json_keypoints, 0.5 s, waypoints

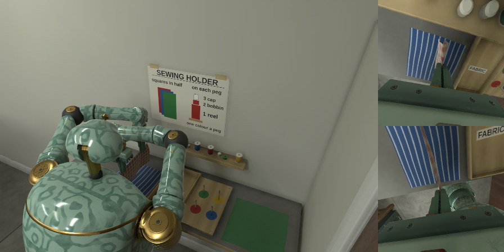R 367 145 970, 0 0 -100, 1 -100 0, 2. L 534 151 971, 0 0 -100, 3 -100 0, 2. Base. Camera -267 -500 1749, 76 36 -53, 43 -90 1
{"right": {"points": [366.7, 145.8, 1090.3, 366.8, 156.2, 970.3, 367.0, 134.2, 970.4]}, "left": {"points": [533.6, 150.9, 1090.6, 533.8, 140.1, 970.6, 533.2, 162.2, 970.6]}, "base": [0.0, 0.0, 0.000]}

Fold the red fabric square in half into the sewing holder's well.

{"right": {"points": [366.4, 146.0, 1090.4, 366.5, 155.8, 970.3, 366.7, 135.0, 970.4]}, "left": {"points": [533.4, 151.0, 1090.7, 533.8, 140.5, 970.7, 533.1, 162.0, 970.8]}, "base": [0.0, 0.1, 0.000]}
